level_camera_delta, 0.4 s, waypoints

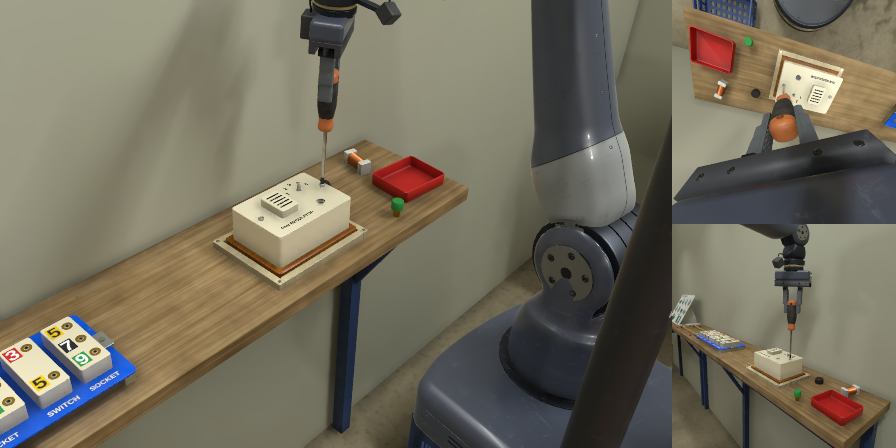R 8 466 1028, -4 100 1, -19 1 -98, 31. Base. Camera 720, 2 57 82, 100 -4 0

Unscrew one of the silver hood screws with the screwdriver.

R500502502501389499491 B500500500
